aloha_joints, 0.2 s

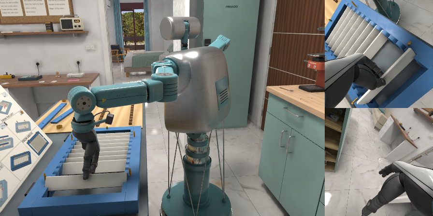R joints 28 112 -79 143 -10 -32 102, 261 -395 795, -8 0 -100, 100 0 -8, 96, tips 15 -12 123, 21 106 124, 4 106 125. L joints 99 130 -88 68 91 -88 -119, 2 781 938, -28 55 -79, -45 64 62, 3, tips 14 -37 125, 21 -55 125, 4 -55 125. Torso joints 246. Base. Camera -498 1140 1340, 52 -79 -33, -84 -54 -2
[1.732, 2.265, -1.527, 1.192, 1.591, -1.530, -2.084, 0.03, 0.014, -0.037, 0.125, 0.021, -0.055, 0.125, 0.004, -0.055, 0.125, 0.482, 1.946, -1.383, 2.494, -0.172, -0.565, 1.784, 1.00, 0.015, -0.012, 0.123, 0.021, 0.106, 0.124, 0.004, 0.106, 0.125, 0.246, 0.000, 0.000, 0.000]

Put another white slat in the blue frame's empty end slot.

[1.748, 2.242, -1.560, 1.133, 1.586, -1.510, -2.122, 0.00, 0.015, -0.049, 0.121, 0.020, -0.048, 0.122, 0.005, -0.050, 0.122, 0.482, 1.947, -1.383, 2.494, -0.172, -0.565, 1.784, 1.00, 0.015, -0.012, 0.123, 0.021, 0.106, 0.124, 0.004, 0.106, 0.125, 0.246, 0.000, 0.000, 0.000]
